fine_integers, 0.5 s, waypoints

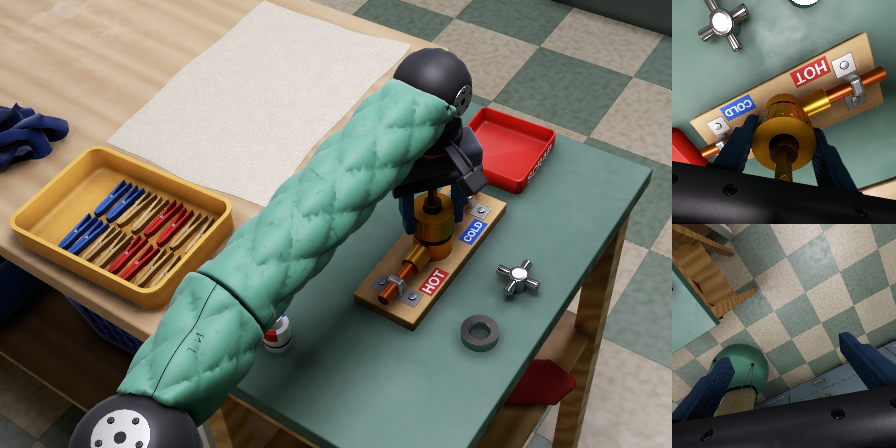R 674 -586 296, 0 0 -100, 0 -100 0, 110. L 735 -39 75, 0 0 -100, 37 93 0, 53. Base. Camera 125 490 943, 58 -36 -73, -60 -80 -8
67413,-58619,29572,-31400,-8,20,11000,73469,-3901,7542,-5952,-30826,63,5291,0,0,0

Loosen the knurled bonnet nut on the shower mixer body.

67415,-58638,29512,-31394,-7,34,11000,73512,-3778,7705,10913,-29479,-83,4303,-1,2,-3
